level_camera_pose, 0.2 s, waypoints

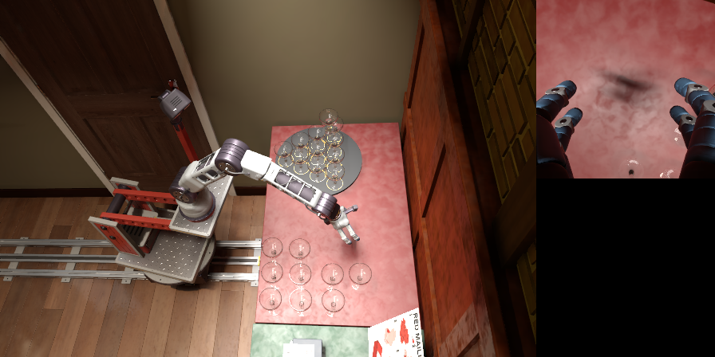R 102 1689 879, 36 93 10, 25 1 -97, 111, tips 18 -64 147, 18 64 147, -18 63 147, -18 -63 147. Base. Camera 1852, -11 82 56, 99 13 0
R526922470536593510525501403111t500500500i500500500m500500500r500500500 B500500500

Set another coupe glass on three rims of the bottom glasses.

R530925444537593502505501400113r500501500
